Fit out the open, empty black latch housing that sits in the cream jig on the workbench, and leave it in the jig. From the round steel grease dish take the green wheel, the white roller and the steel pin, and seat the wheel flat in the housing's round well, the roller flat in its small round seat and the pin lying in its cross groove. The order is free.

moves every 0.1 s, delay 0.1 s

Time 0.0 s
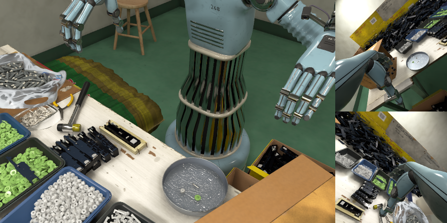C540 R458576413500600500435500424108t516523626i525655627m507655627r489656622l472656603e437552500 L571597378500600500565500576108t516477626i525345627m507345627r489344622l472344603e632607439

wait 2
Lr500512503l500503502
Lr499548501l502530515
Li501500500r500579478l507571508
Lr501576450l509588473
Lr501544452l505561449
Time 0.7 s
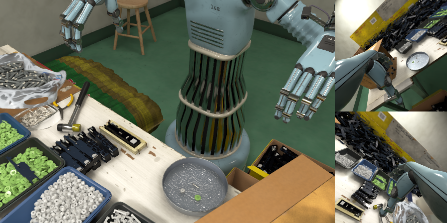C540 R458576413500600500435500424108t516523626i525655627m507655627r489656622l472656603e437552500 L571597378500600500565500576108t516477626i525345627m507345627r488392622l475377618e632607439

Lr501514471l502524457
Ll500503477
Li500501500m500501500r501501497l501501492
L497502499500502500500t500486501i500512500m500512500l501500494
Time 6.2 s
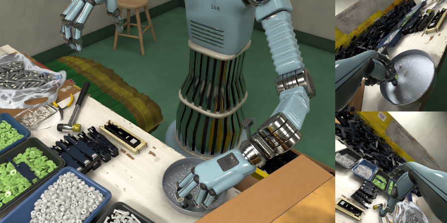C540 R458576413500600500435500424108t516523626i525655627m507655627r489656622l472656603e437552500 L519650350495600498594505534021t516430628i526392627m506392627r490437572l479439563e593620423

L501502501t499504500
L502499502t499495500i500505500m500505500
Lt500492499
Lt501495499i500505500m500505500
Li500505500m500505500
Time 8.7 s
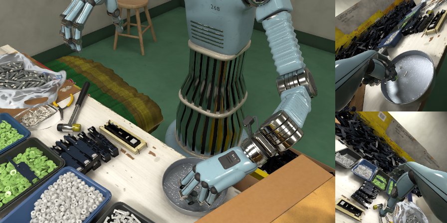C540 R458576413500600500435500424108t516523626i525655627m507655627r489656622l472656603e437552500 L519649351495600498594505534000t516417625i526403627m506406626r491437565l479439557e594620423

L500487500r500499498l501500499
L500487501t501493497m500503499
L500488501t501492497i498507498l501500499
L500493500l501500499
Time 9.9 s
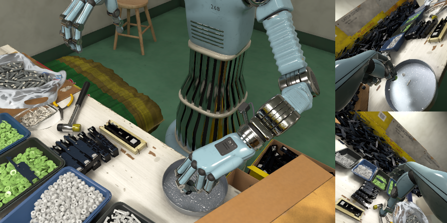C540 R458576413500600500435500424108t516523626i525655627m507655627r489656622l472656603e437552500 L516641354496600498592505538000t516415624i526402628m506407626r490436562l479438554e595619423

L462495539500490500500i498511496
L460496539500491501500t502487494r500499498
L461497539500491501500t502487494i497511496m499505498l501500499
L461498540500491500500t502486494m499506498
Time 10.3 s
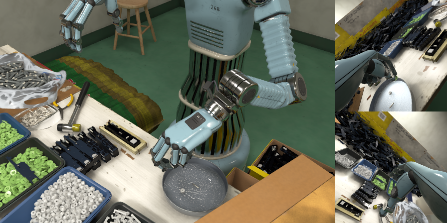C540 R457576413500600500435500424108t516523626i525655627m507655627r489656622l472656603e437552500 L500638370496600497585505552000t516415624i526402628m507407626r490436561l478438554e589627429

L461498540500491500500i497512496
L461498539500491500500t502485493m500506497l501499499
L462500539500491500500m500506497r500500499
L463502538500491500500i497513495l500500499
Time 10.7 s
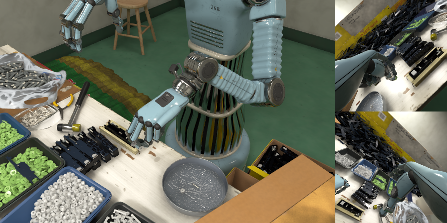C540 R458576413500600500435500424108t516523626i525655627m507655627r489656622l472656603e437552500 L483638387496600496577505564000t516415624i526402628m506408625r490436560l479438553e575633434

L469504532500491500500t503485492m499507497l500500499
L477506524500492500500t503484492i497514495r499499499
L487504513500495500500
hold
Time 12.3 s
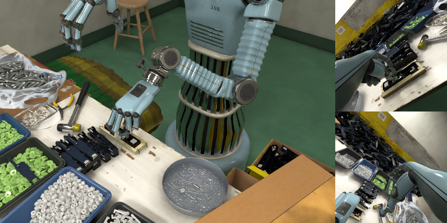C540 R457576413500600500435500424108t516523626i525655627m507655627r489656622l472656603e437552500 L468646403497600496563505577000t516414624i526401628m505409625r490435558l478437552e559638446

hold
Lt502485492r500500499l500500499
Lt502492496i498509496m501501499r500500502l501501501
Lt501505501i499499498m501491501r501504506l502503505
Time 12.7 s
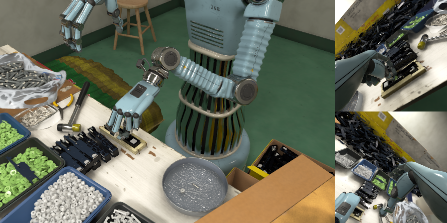C540 R457576413500600500435500424108t516523626i525655627m507655627r489656622l472656603e437552500 L468646402497600496563505577000t516414624i526401628m505409625r490435558l478437551e559638446

Lt501511503i500492499m501485502r500501511l502501510
Lt500515504i501490500m501486502r500500510l501501508
Lt499513503i500492500r500499506
Lt499511502i500496500r500500503l501500502
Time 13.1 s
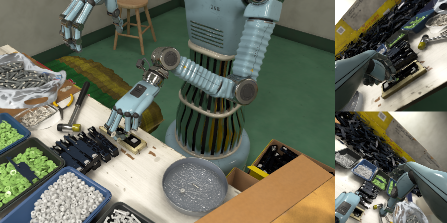C540 R457576413500600500435500424108t516523626i525655627m507655627r489656622l472656603e437552500 L468646402497600496563505577014t517424627i526393627m507394627r491437569l479440561e559638446

Lt500504501i499500500m500499500r500500502l501500502
Lt500500501
L500496500t500499500
L500491500t500498499
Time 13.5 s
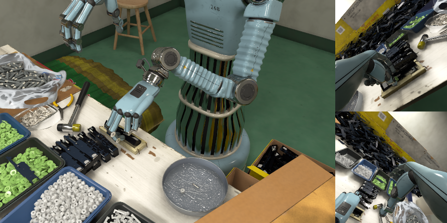C540 R457576413500600500435500424108t516523626i525655627m507655627r489656622l472656603e437552500 L468646402497600496563505577022t516431629i525392627m507392627r491437571l479440563e559638446

L500485501
L500482501
L500484500t500501500
L500489500
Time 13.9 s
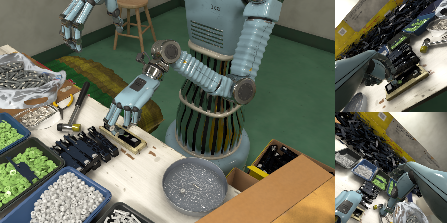C540 R458576413500600500435500424108t516523626i525655627m507655627r489656622l472656603e437552500 L468640403497600496563505577020t516430628i525392627m507392627r491437571l479440563e557637444

L500494500
hold
hold
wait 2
Lt500499500
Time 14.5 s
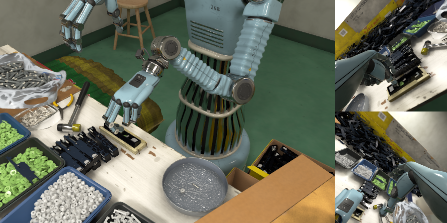C540 R458576413500600500435500424108t516523626i525655627m507655627r489656622l472656603e437552500 L468638402497600496563505577022t516431628i525392627m507392627r491437571l479440563e556636443

hold
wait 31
L498505501502500498500t500499500i500498500m500498500
L496510502504500497500t500505500i500493500m500494500
L495513503505500496500t501503499m500494500
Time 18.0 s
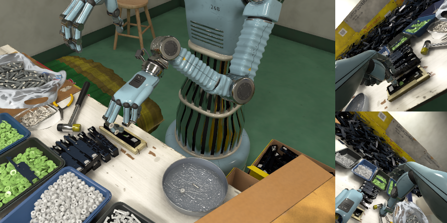C540 R458576413500600500435500424108t516523626i525655627m507655627r489656622l472656603e437552500 L468638403498600497563504577021t516430628i525392627m507392627r491437571l479440563e555636443

L495513503505500496500e494495496
L496512502503500497500t500503499e498497496
L499510501t499503499e502500500
L501507502t500501498
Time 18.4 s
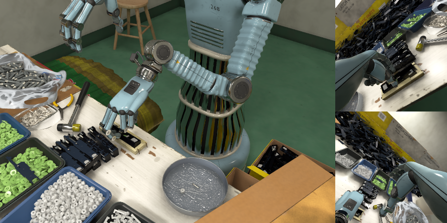C540 R457576413500600500435500424108t516523626i525655627m507655627r489656622l472656603e437552500 L466644404504600503563495577032t516435628i525386627m507386627r491437571l479440563e553634442

L502502503
L503500503
L503500503
L502500502t500501500
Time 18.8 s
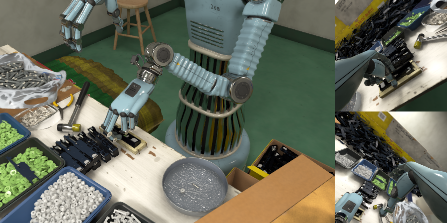C540 R457576413500600500435500424108t516523626i525655627m507655627r489656622l472656603e437552500 L467646405504600503563495577032t516435627i525386627m507386627r491437571l479440563e554635443

L502500502
hold
L501500501
L501500501
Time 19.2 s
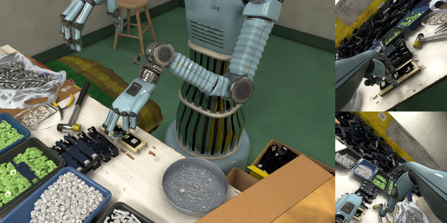C540 R458576413500600500435500424108t516523626i525655627m507655627r489656622l472656603e437552500 L467646405504600503563495577033t516435627i525385627m507385627r491437571l479440563e555635444

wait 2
L500498500
L499495499i501501500m499501500
L500489497
L502484496t500496501i500505500m500505500
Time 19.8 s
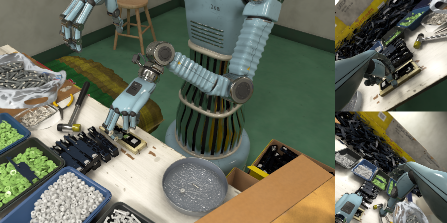C540 R458576413500600500435500424108t516523626i525655627m507655627r489656622l472656603e437552500 L467645405504600503563495577033t516435627i525385627m507386627r491437571l479440563e555635443

L504481494t500495502i500505500
L506482492i500505500m500505500
L504489495t500497500i500501500m500501500
L502496499t499500500i500501500m500501500
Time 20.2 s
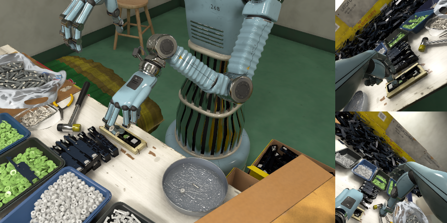C540 R458576413500600500435500424108t516523626i525655627m507655627r489656622l472656603e437552500 L469638403504600503563495577023t517430628i526390627m507390627r491437571l479440563e553633440

L500499500m500501500
hold
L501499499500498500500t500498499i500504500m500504500
L506497494500492500500i499502500m500502500l501499499
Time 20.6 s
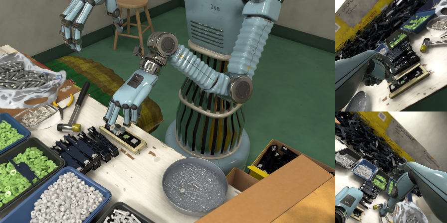C540 R458576413500600500435500424108t516523626i525655627m507655627r489656622l472656603e437552500 L469637402504600504563495577022t516430628i526391627m507391627r491437571l479440563e553632440

L513494487500486500500t501490497i499506499m500505498r500500497l501500497
L520494478500483500500t500497500i500502500m500502500r499500500l501500500
L525495471500483500500t501492498i499507499m500507499r500500498l500500498
L528496469500483500500t500505500i500499500m500499501r500500502l500500502
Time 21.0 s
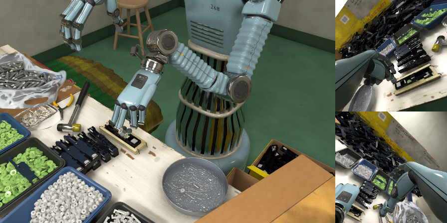C540 R457576413500600500435500424108t516523626i525655627m507655627r489656622l472656603e437552500 L474635397503600504548495587010t516423626i525396627m507396626r491437570l480440561e552632440

L528498469500483500500
L528499469500482500500t499505501i501497501e505496491
L528500469499482500500t500502500e505495490
L528501469499483499500
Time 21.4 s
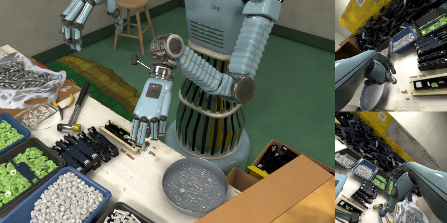C540 R458576413500600500435500424108t516523626i525655627m507655627r489656622l472656603e437552500 L486634383501600506524494597014t516427627i525396627m507395627r491437572l479440563e554630436

L528502469500483499500
L528503469500482500500
L528505469499482500500
L527508470499483499500
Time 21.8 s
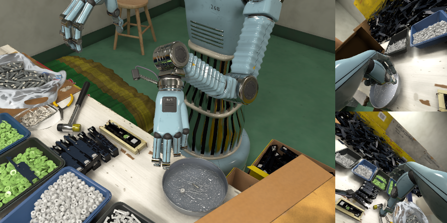C540 R458576413500600500435500424108t516523626i525655627m507655627r489656622l472656603e437552500 L498635369500600506498494600015t517427626i526395628m507395627r491437572l479440563e555628433

L525511472499483499500
L519514479499483500500
L512515488499484500500
L505509495499490500500
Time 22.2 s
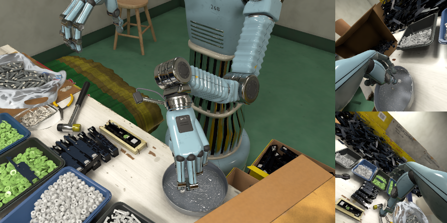C540 R458576413500600500435500424108t516523626i525655627m507655627r489656622l472656603e437552500 L509640357499600505472494596015t516427626i526396628m507395627r491437572l479440563e555626431

hold
L500500501
hold
hold
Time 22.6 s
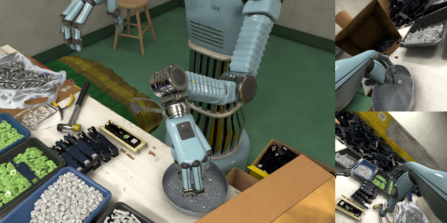C540 R458576413500600500435500424108t516523626i525655627m507655627r489656622l472656603e437552500 L510643356498600505463495593015t516427626i526396628m507395627r491437572l479440563e553626431

hold
L500507501
L501515502
L501516502
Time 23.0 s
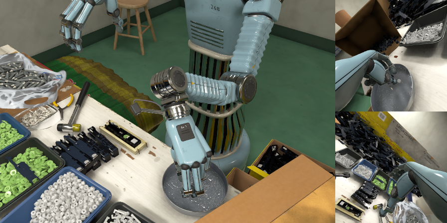C540 R458576413500600500435500424108t516523626i525655627m507655627r489656622l472656603e437552500 L510645356498600505463495593015t517427626i526396628m507395627r491437572l479440563e553626431

L501513501
L500509501
L500506500
L500503500
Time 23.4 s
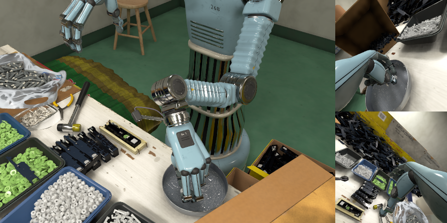C540 R458576413500600500435500424108t516523626i525655627m507655627r489656622l472656603e437552500 L510650356498600505463495593015t517427626i526396628m507395627r491437572l479440563e554628434

hold
Lt500496500i500505500m500505500
Lt500494500
Li500505500m500505500
Lt500497500i500505500m500505500
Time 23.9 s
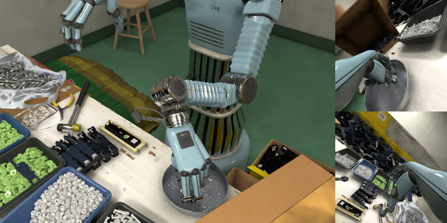C540 R458576413500600500435500424108t516523626i525655627m507655627r489656622l472656603e437552500 L510650356498600504463495593008t516424626i526399627m507399627r491437572l479440563e554629434

Lt500507501i500500501m500505500
Lm500505500
Lt500494498i499503499m500501499r500500499l501500499
Lt501482495i498508498m500504498r500500497l501500497
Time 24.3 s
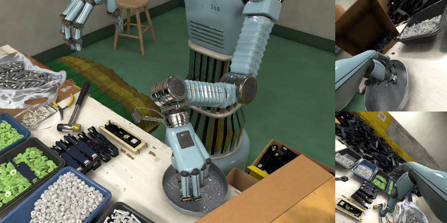C540 R458576413500600500435500424108t516523626i525655627m507655627r489656622l472656603e437552500 L510650356498600504463495593007t516427627i526401627m507404627r491437572l479440563e554629434

Lt502474490i497512496m499508496r500501496l501500496
Lt503477490i497514496m499510496r500500496
Li497516495r500500496l501500496
Li498511497r500500496
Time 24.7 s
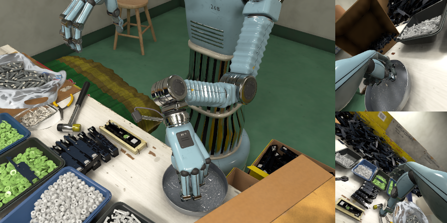C540 R458576413500600500435500424108t516523626i525655627m507655627r489656622l472656603e437552500 L510650356498600504463495593000t516414624i525404626m506408625r491438568l480440560e554629434

Li498511496r499500496l501500497
Lr499500496l500500497
Lr499500496l500500497
L501502500r500500496l500500497
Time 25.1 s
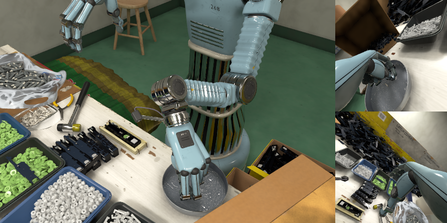C540 R458576413500600500435500424108t516523626i525655627m507655627r489656622l472656603e437552500 L510650356498600504463495593000t516414624i525404627m506408625r491438564l480439556e554629434

L501501500l500499497
L501500500r500499498
L500499500r499498498l500499498
L500496501t502484492l500499498
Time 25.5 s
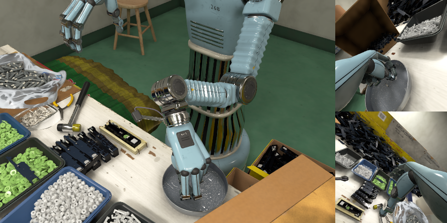C540 R458576413500600500435500424108t516523626i525655627m507655627r489656622l472656603e437552500 L510650356498600504464495593000t516414624i526405627m506408625r491438560l479439552e554629434

L500493501
L500489500r500498499e500495494
L500487500
L500486500
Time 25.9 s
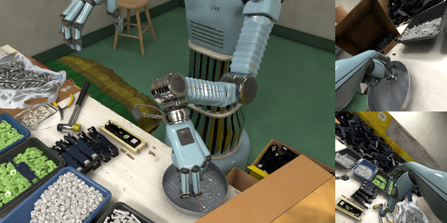C540 R458576413500600500435500424108t516523626i525655627m507655627r489656622l472656603e437552500 L510647356498600504463495593000t516414624i526405627m506408625r490436558l478437551e554628432

L501488500
L501492500
hold
hold
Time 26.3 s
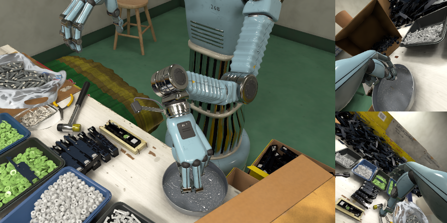C540 R458576413500600500435500424108t516523626i525655627m507655627r489656622l472656603e437552500 L511643356498600504463495593000t516414624i526405627m506408625r491435558l478438550e554626431

hold
L494497506500507500500
L488493513500514500500
L483493521500517500500
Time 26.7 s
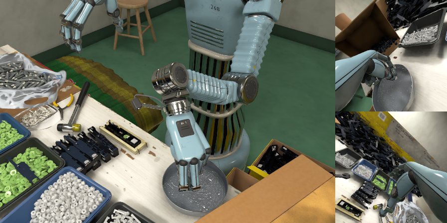C540 R458576413500600500435500424108t516523626i525655627m507655627r489656622l472656603e437552500 L509642358498600505470495595000t516414624i526405627m506408625r491435558l478438550e554626431

L478494526501518500500
L475495528501518500500
L475497528500517500500
L475498528500517500500
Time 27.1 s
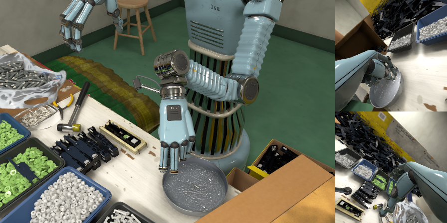C540 R457576413500600500435500424108t516523626i525655627m507655627r489656622l472656603e437552500 L499639369500600505496495600000t516414624i526405627m506408625r491435558l478438550e556630434

L474498528501518500500e502504504
L475498529501518500500
L475499528500517500500
L475500528500517501500
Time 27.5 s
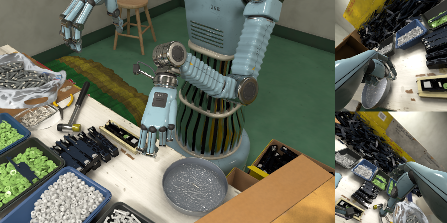C540 R458576413500600500435500424108t516523626i525655627m507655627r489656622l472656603e437552500 L488638382502600505523495597000t516414624i526405627m506408625r491435558l478438550e556632437

L475502529501518501500
L475504529501518500500
L476505527500517500500
L482508521500517501500
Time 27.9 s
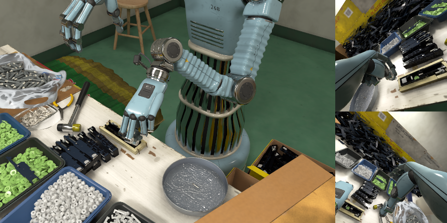C540 R458576413500600500435500424108t516523626i525655627m507655627r489656622l472656603e437552500 L477640394503600504548495588000t516414624i526405627m506408625r491435558l478438550e556633440

L488510514501516501500
L495507506501510500500
L499502501
hold
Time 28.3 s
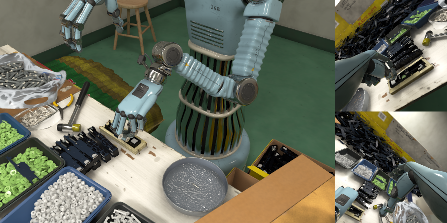C540 R458576413500600500435500424108t516523626i525655627m507655627r489656622l472656603e437552500 L473643399504600504563495577000t516414624i526405627m506408625r491435558l478438550e558635440

L500499500500500501500
hold
L501500500
hold
L500502500
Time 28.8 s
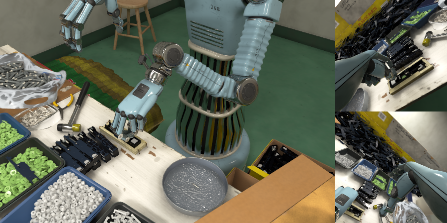C540 R458576413500600500435500424108t516523626i525655627m507655627r489656622l472656603e437552500 L473643399503600504563495577000t516414624i526405627m506408625r491435558l478438550e558635441

L500505500
L500506500500499500500
L500505500
L500503500
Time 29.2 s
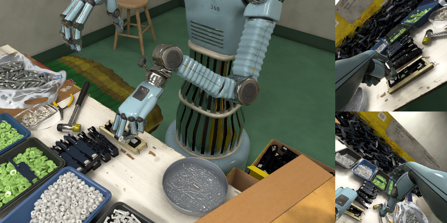C540 R458576413500600500435500424108t516523626i525655627m507655627r489656622l472656603e437552500 L472645399503600504563495578000t516414624i526405627m506408625r491435558l478438550e559635441

L500502500
hold
hold
L500501500
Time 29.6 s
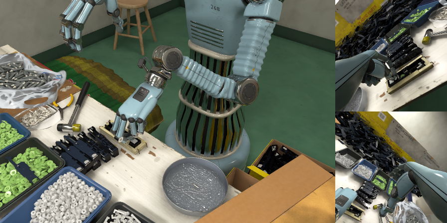C540 R458576413500600500435500424108t516523626i525655627m507655627r489656622l472656603e437552500 L472645399503600504563495578000t516414624i526405627m506408625r491435558l478438550e559636442

hold
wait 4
Lt502487494i498509497m500506498r499500501l501500501
Lt501498499i499502499m500499500r499500502l502501505
Lt500508502i500494500m500490502r500501507l502501509
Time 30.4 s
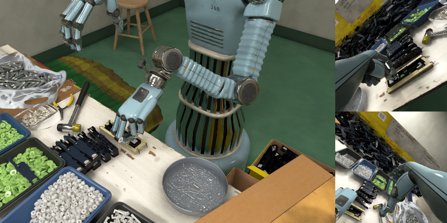C540 R457576413500600500435500424108t516523626i525655627m507655627r489656622l472656603e437552500 L472646399503600504563495578000t516414624i526405627m506408625r490435558l478438551e559636442

Lt500511502i501491500m500488502r500501508l501501509
Lt500511503i501491501
Lt500508501l501501504
L500498501i499498500r500500503l501500502
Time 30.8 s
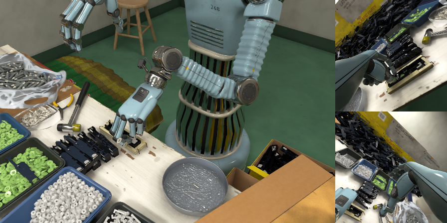C540 R458576413500600500435500424108t516523626i525655627m507655627r489656622l472656603e437552500 L472646399503600504563495578009t516423626i526397627m506396627r490436566l479439560e559636442

L500494501i499499500
L500489500r500500503
L500483500
L501483500r500500502
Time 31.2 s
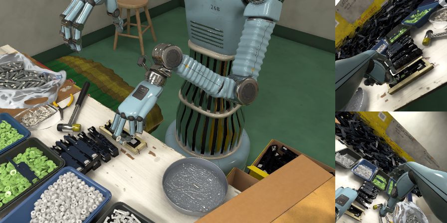C540 R458576413500600500435500424108t516523626i525655627m507655627r489656622l472656603e437552500 L472643399503600504563495578015t516427626i525395627m507395627r490436569l479439562e558635441

L500486500r500501502l501500500
L500491500
hold
hold
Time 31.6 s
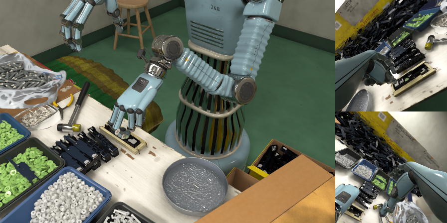C540 R458576413500600500435500424108t516523626i525655627m507655627r489656622l472656603e437552500 L472637399503600504563495578015t516427626i525395627m507395627r490437571l479439563e556633439

hold
Lt500502501i500498501m500501500
Lt500512503i500486504m499510495
Lt500526504i498468504m499524481
Lt500540501i494463500m500532464
Lt500538498i494466496m501524464
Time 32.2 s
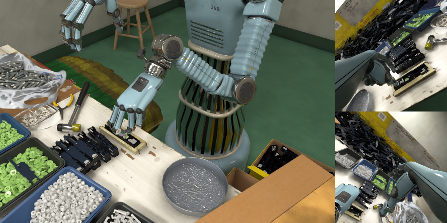C540 R458576413500600500435500424108t516523626i525655627m507655627r489656622l472656603e437552500 L472637399503600504563495578027t516438629i525381631m506406621r490437571l479439563e555633439

Li493479496m501512478
Lm501504491
Lt500505498m501501495
hold
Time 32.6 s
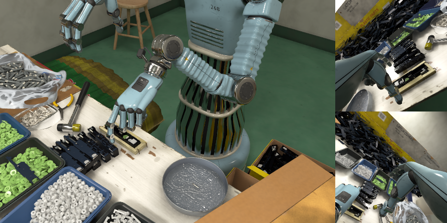C540 R458576413500600500435500424108t516523626i525655627m507655627r489656622l472656603e437552500 L472637399503600504563495578070t516475627i517346628m507431586r490437571l479439563e555633439

L502498499500497500500t500491501i500511500e500498497
L506496496500490500500t500484501i500512500
L511495491500485500500t500490500i500511500
L516495487500483500500t500488500i500511500
